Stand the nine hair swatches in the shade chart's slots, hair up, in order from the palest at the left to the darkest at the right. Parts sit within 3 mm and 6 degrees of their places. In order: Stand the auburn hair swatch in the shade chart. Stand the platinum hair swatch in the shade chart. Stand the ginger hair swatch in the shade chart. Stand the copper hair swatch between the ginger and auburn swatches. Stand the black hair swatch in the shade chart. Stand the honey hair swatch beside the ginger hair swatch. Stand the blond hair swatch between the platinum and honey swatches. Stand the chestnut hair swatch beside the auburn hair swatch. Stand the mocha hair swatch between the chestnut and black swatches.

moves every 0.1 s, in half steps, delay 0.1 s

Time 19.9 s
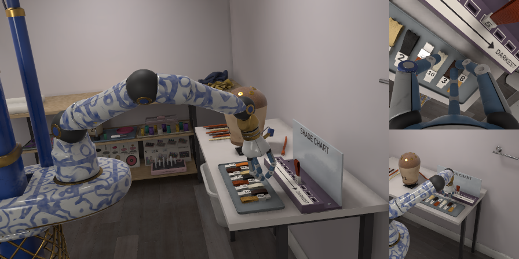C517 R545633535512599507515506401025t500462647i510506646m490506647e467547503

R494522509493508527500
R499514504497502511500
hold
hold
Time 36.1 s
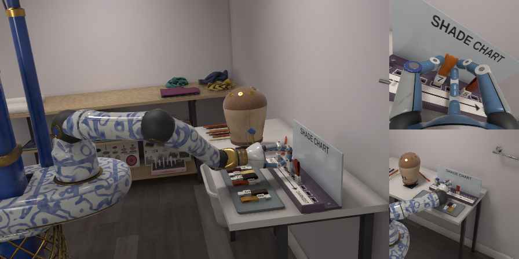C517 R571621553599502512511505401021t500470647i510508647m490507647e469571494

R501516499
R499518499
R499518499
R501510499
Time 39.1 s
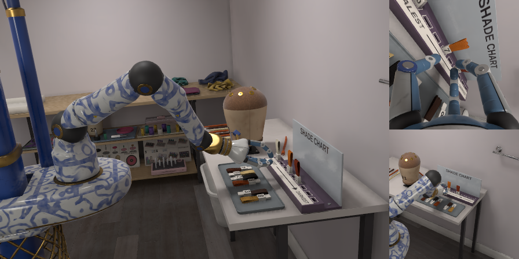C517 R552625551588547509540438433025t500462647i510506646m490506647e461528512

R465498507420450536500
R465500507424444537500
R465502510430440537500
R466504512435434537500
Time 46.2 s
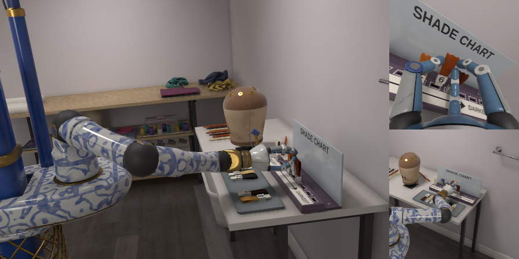C517 R573618542599504514514504401021t500471648i511508648m490508647e457587478

R501510504511506497500
R500512503507504499500
R499510501503502500500
R499508501
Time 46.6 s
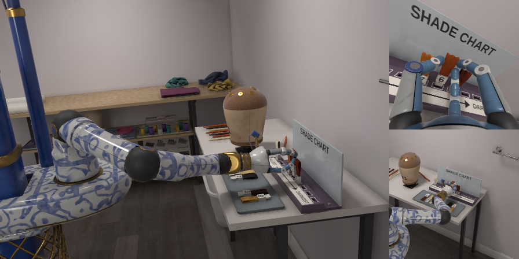C517 R573621543599502511511509401021t500471648i511508648m490508647e458591480

R501510501
R500514500
R500518500
R500518500
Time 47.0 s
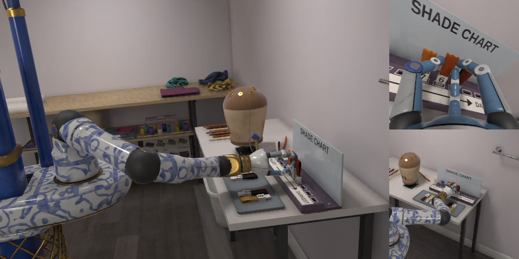C517 R573624543599502511511510401021t500471648i511508648m490508647e458593481

R499518499
R500510497
hold
R500502500
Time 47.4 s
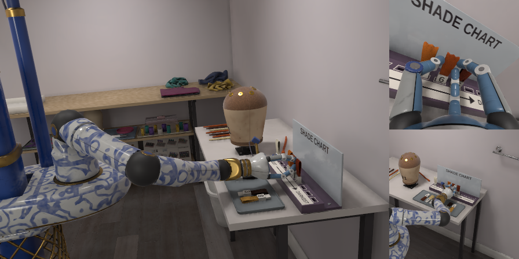C517 R573626543599502511511510401021t500471648i512508648m491508647e457595481

hold
hold
Rt500497500i499498499
Rt500498499i498497499m499497499
Rt500498499
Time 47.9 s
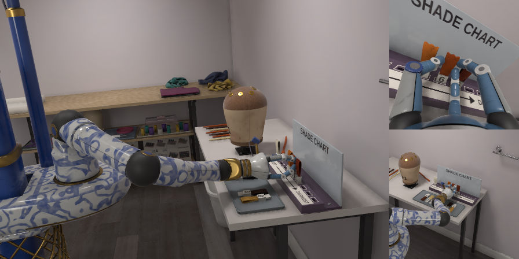C517 R573626542599502511511510401022t500468648i511507648m491507647e457595481

Rt500498499i498497498m499497499
Rt500497499i499498499m498497500
Rt500497499
Rt500496500i500501500
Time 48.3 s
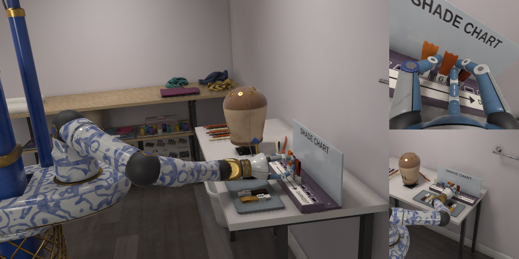C517 R573626542599502511511510401023t500464646i510504646m490505646e457595481

hold
Rt500496501m501502501
Rm502503501
hold
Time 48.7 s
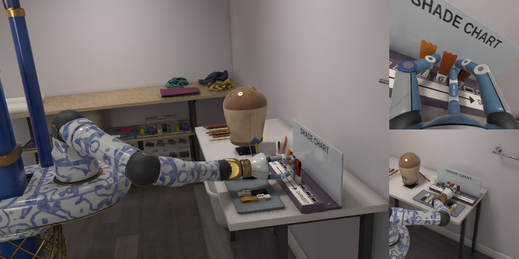C517 R573626542599502511511509401026t500461647i510505646m490506647e457595481

Rm501500500
Rt500498500m499499499
R496500499
R490500496t500497501
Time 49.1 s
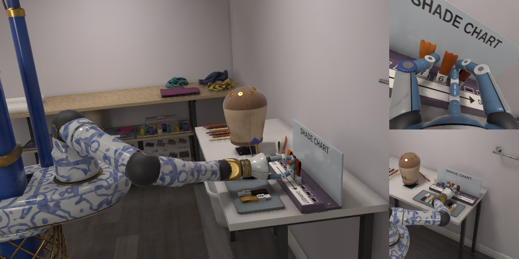C517 R572626542599502511511510401026t500460647i510505646m490506646e457595481

R477500495500500503500
R465498496499500510500t500501500
R456494502497500531500t500504499
R449494509496498552500
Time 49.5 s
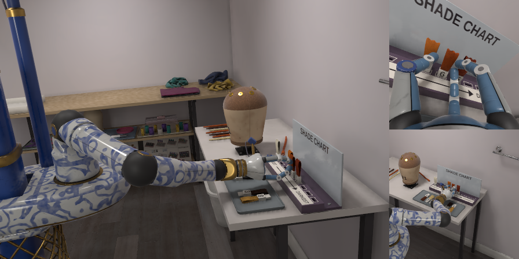C517 R567626542599509511510510401027t500459648i510505646m490506646e455588476

R448498516493498564500
R453500519495498568500e516342532
R458502523495500571500t500501500e515342556
R459502527493500569500e515354579
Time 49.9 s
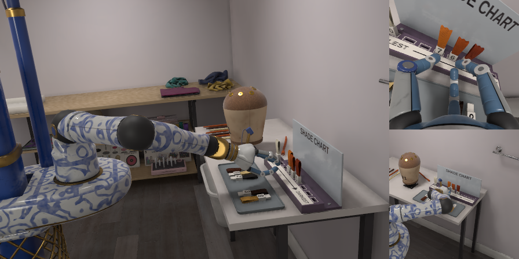C517 R555628545584552512508510401025t500461647i510505646m490506646e458556481

R465502527493500567500e515394579
R469502529496502566500e520448568
R476506530496502566500e532500556
R479512530495500568500e546540556
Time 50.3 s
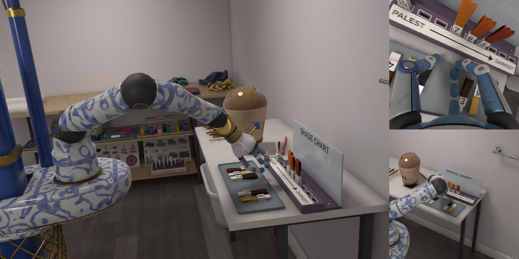C517 R546631551545589508502508400025t500462647i510505646m490506646e462544495

R482518527495498568500
R485520524495498565500
R490522518496500550500
R494522511497500531500
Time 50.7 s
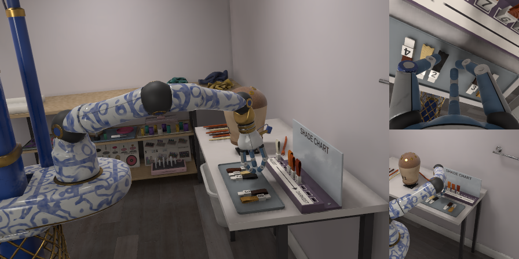C517 R542635555506600505500505400025t500462647i510505646m490506646e473557510

R496516504497500514500
hold
hold
hold
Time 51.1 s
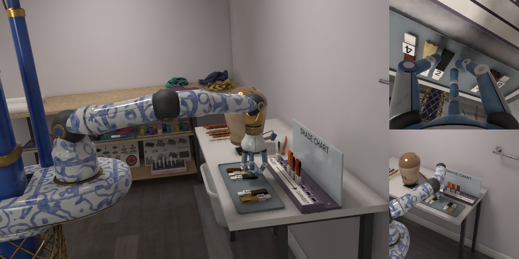C517 R541638556496600504500504400025t500462647i510505646m490506646e474560514

hold
R500506503
R499512504500498500500
R497512503
R499510501
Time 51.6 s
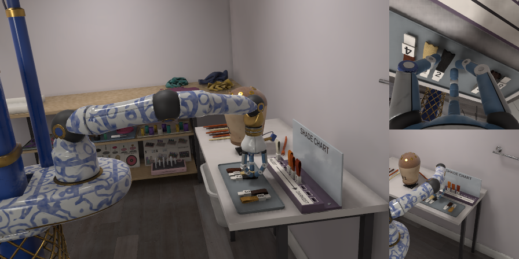C517 R541639557496600504501504400025t500462647i510505646m490506646e474561514

R500508500
R500508500
R499508499
R500508500
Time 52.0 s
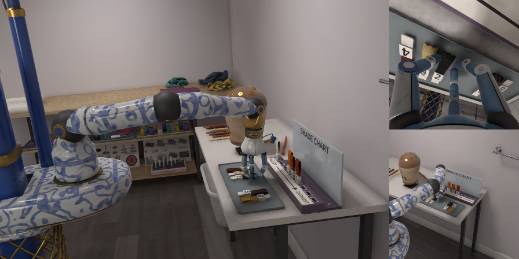C517 R541641557496600504501504400025t500462647i510505646m490506646e475562514

hold
hold
hold
Rt500503500
